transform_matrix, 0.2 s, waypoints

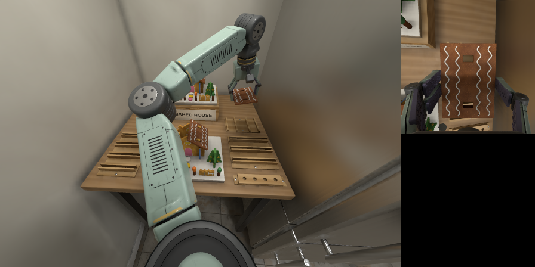R 795 -192 224, 21 -20 -96, -5 -98 19, 91. Base. Head 0 43. Camera 239 0 503, 73 0 -68, 0 -100 0
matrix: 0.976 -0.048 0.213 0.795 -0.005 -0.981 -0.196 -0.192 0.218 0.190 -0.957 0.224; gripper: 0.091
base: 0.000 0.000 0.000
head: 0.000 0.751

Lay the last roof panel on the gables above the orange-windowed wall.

matrix: 0.978 -0.046 0.204 0.771 0.008 -0.967 -0.254 -0.136 0.209 0.250 -0.945 0.216; gripper: 0.089
